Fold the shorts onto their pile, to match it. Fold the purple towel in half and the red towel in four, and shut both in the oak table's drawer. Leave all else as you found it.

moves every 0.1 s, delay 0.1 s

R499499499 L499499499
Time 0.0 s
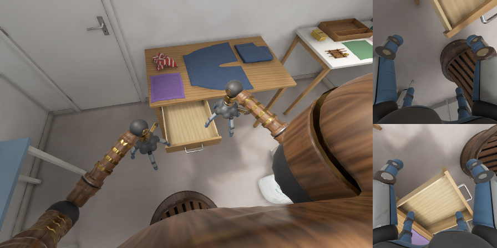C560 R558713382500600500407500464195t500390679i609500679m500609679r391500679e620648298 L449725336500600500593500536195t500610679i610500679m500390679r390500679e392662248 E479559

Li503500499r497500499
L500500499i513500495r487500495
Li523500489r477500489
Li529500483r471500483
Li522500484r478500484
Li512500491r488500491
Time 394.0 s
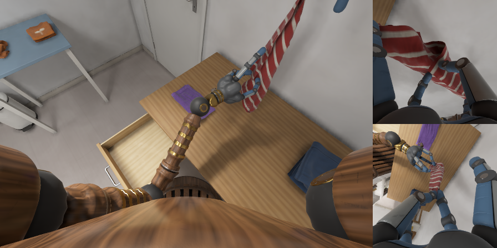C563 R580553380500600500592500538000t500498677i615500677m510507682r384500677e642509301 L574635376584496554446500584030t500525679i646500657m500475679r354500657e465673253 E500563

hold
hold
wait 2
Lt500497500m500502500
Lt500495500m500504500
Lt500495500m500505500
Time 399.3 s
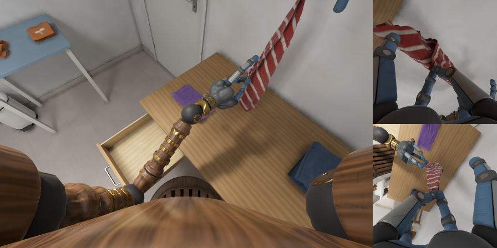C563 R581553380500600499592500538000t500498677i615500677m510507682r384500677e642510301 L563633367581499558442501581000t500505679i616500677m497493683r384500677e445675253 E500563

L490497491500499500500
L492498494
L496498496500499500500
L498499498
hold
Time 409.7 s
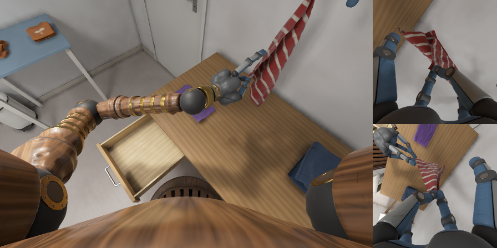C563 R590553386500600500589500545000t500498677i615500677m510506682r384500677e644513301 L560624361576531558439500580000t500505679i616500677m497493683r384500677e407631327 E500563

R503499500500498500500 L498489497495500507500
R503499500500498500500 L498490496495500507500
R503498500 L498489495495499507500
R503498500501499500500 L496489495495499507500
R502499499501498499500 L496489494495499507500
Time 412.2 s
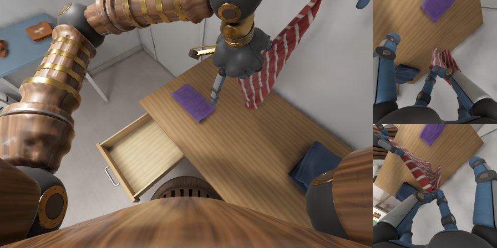C563 R595556386495600496581506559000t500499677i615500677m511506682r384500677e647519302 L543595341532591527435500576000t500505679i616500677m496493683r384500677e430567356 E500563

R496509495498498502500e502510504 L488489489494500507500e494464498
R497508495498498502500 L488489489495500506500e497470497
R496508495499499502500 L489489489495500505500e499482498
R495510494499499502500 L488490488495501505500e498485498
R494513493 L487490487496501505500e496477496
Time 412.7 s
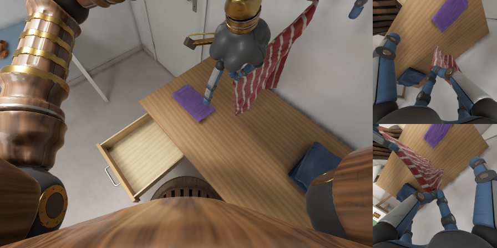C563 R593562384492599493579510561000t500499677i615500677m511506682r384500677e649523302 L537590335521596518435500576000t500505679i616500677m496493683r384500677e428550355 E500563

R493515492499499501500 L487491487496500504500e494477495
R491516490499498502500 L487491486496500504500
R490518489499498502500 L486492486496500504500
R490521489499499502500 L486492486496500504500
R490521489498499501500 L487492487497500504500e497488497
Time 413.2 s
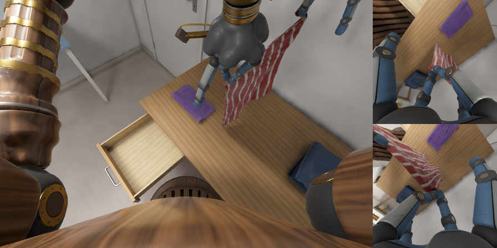C563 R590571380489599491577514563000t500499677i615500677m511506682r384500677e652529301 L530585328514598511435500576000t500505679i616500677m496493683r384500677e426541353 E500563

R489519489499499501500 L487493487497500504500e493478494
R490515490499499501500t500531474 L489495488497500504500e493479494
R493512491499499501500 L491496491498500503500e495490497
R496508495 L494497495498500502500e498500500
Le499503501
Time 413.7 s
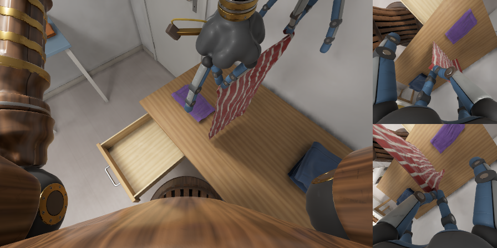C563 R585581375487599489575517564000t500499677i615500677m511506682r384500677e654535300 L524583322507600506435500576000t500505679i616500677m496493683r384500677e423532351 E500563

hold
hold
hold
L498499497
hold
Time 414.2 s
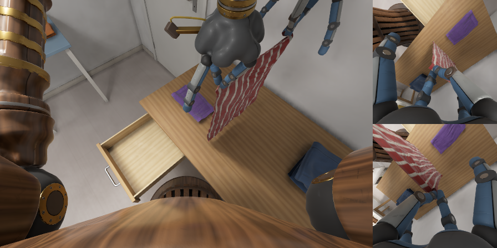C563 R585582374487599489575517564000t500499677i615500677m511506682r384500677e655535300 L524582322506600505435500576000t500505679i616500677m496493683r384500677e423532351 E500563

hold
hold
hold
hold
hold
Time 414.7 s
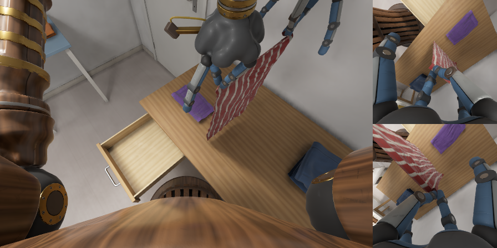C563 R585582374487599489575517564000t500499677i615500677m511506682r384500677e655535300 L524582322506600505435500576000t500505679i616500677m496493683r384500677e423532351 E500563

hold
hold
hold
hold
hold
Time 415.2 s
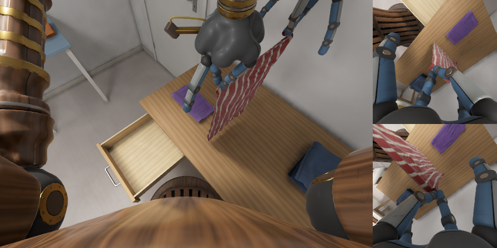C563 R585582374487599489575517564000t500499677i615500677m511506682r384500677e655535300 L524582322506600505435500576000t500505679i616500677m496493683r384500677e423532351 E500563

hold
hold
hold
hold
hold
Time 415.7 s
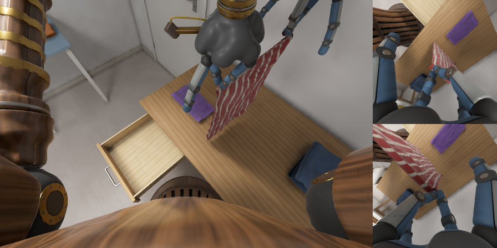C563 R585582374487599489575517564000t500499677i615500677m511506682r384500677e655535300 L524582322506600505435500576000t500505679i616500677m496493683r384500677e423532351 E500563

hold
hold
hold
hold
hold
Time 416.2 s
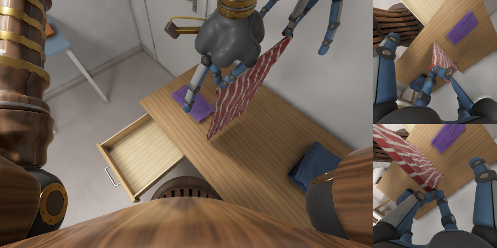C563 R585582374487599489575517564000t500499677i615500677m511506682r384500677e655535300 L524582322506600505435500576000t500505679i616500677m496493683r384500677e423532351 E500563

hold
hold
hold
hold
hold
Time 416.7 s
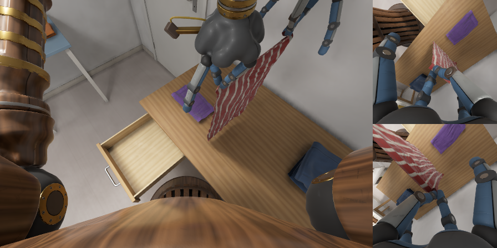C563 R585582374487599489575517564000t500499677i615500677m511506682r384500677e655535300 L524582322506600505435500576000t500505679i616500677m496493683r384500677e423532351 E500563

hold
hold
hold
hold
R494502502 L495500501
R488505505500500501500 L492500503499500501500
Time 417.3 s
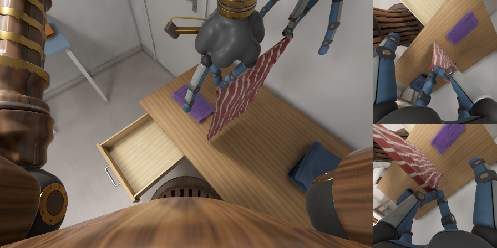C563 R585582374487599489575517564000t500499677i615500677m511506682r384500677e655535300 L524582322506600505435500576000t500505679i616500677m496493683r384500677e423532351 E500563

R485509507499500501500e493504513 L489501505498500502500
R484511506499500501500 L489503505498500503500
R486513503499499501500 L491505502497500504500
R491514500499499502500 L494506499497500504500
R499514494 L501508493
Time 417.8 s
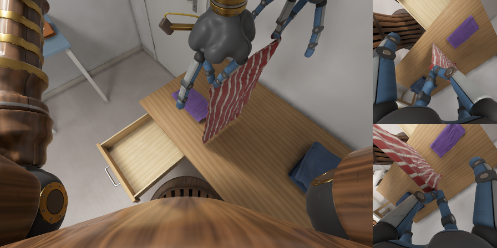C563 R578588378485598487574520564000t500499677i615500677m511506682r384500677e652538306 L520584324502600501435500576000t500505679i616500677m496493683r384500677e421534351 E500563

R507513488500500501500 L507511487
R512512483499500501500 L511513483
R514512482 L513514482e517502503
R513513483 L513514483
R511514484499500501500 L512513484
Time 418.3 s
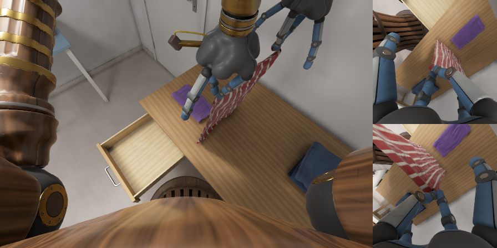C563 R582596372483597486574522564000t500499676i615500677m511506682r384500677e657544300 L524591318500600500435500576000t500505679i616500677m496493683r384500677e427536352 E500563

R511513485e509509486 L510513485
R511513485 L510514485
R511513485 L511514484
R511514485 L511514484
R511514485499500500500 L511514484
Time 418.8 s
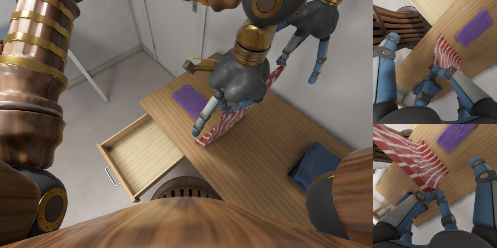C563 R589604364482597485573523564000t500499676i615500677m511506682r384500677e663550291 L531599310500600500435500576000t500505679i616500677m496493683r384500677e437538354 E500563

R511515485 L510515485
R510515485 L509516486e517505500
R510515486500500501500 L510515486
R510515486 L510515485
R510515486e506508484 L510516485
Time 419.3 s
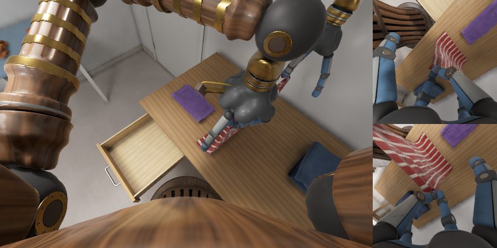C563 R595613356481597484573525564000t500499676i615500677m511506682r384500677e667556282 L537607303500600500435500576000t500505679i616500677m496493683r384500677e447540354 E500563

R510515486 L510516486
R510516486499500500500 L509516486
R510516486 L509516486
R510515486 L509516486
R510516486 L510516486
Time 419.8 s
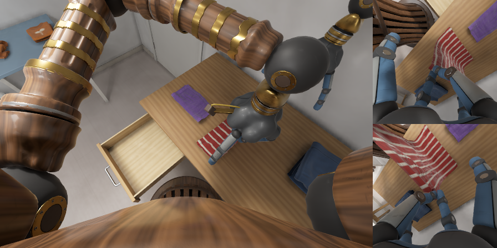C563 R601623349480597484573526563000t500499676i615500677m511506682r384500677e670562272 L543617296500600500435500576000t500505679i616500677m496493683r384500677e457545354 E500563

R510516486 L510516486e518507497
R509515487 L509516486
R510516486e502509485 L509516486
R509516486e502506485 L510516486
R510516486 L510516486
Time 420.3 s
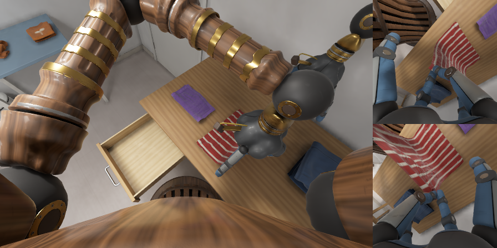C563 R607632342480597483573526563000t500499676i615500677m511506682r384500677e671568263 L549627289500600500435500576000t500505679i616500677m496493683r384500677e468550353 E500563

R510516486 L509516486
R510515487 L509515486
R509516487 L509517486
R509516486 L510517486
R510516486 L509517486e517507494
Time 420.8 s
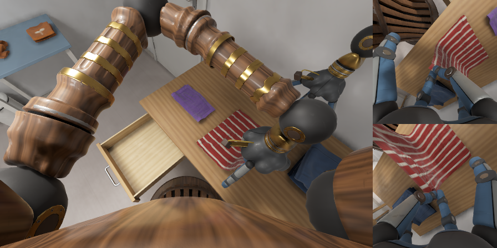C563 R613641335480597483573526563000t500499676i615500677m511506682r384500677e672573253 L555636282500600500435500576000t500505679i616500677m496493683r384500677e478555350 E500563

R510515487 L509516487e516507494
R509514488 L508514488
R507513489 L507513489
R506510491 L506510491
R504506494 L504507493
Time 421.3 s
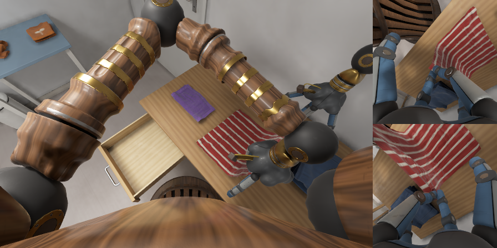C563 R619650329480597484573526563000t500499676i615500677m511506682r384500677e672577244 L560644276500600500435500576000t500505679i616500677m496493683r384500677e486560347 E500563

R501503497 L501504496
hold
R499499499
hold
hold
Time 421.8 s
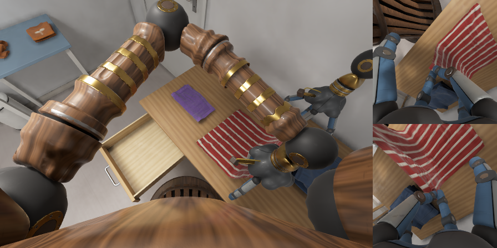C563 R620652328480597483573526563000t500499676i615500677m511506682r384500677e672578243 L562647274500600500435500576000t500505679i616500677m496493683r384500677e488562346 E500563

hold
hold
R498499500 L497499502
R497499502 L494500505499500499500
R496500504499501501500 L491502509498500498500
R495502506 L489503512498500498500
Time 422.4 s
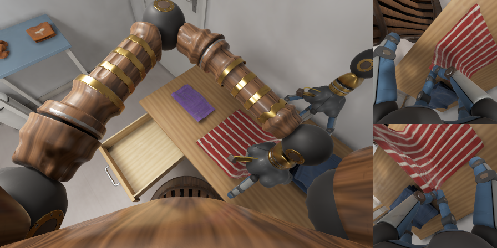C563 R619652329480597483573526563000t500499676i615500677m511506682r384500677e672578243 L560647276501600499435502576000t500505679i616500677m496493683r384500677e486562348 E500563

R494503507 L489504514498500498500
R493504507499500500500 L488505514498500498500
R492505507e499502515 L488506513498500498500e476505509
R492506508499500501500e499503514 L488508513497500498500e476505507
R493507508 L488510512497500498500
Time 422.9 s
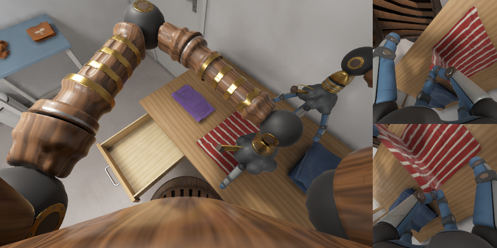C563 R616655333479596481573528562000t500499676i615500677m511506682r384500677e672580249 L555650284505600495435507576000t500505679i616500677m496493683r384500677e473565352 E500563

R492508508 L488511512498500498500
R491509508 L489512511498500498500
R491511508500500501500 L489514510498500498500
R491512509 L489515510498500498500
R491512509 L489515511498500498500
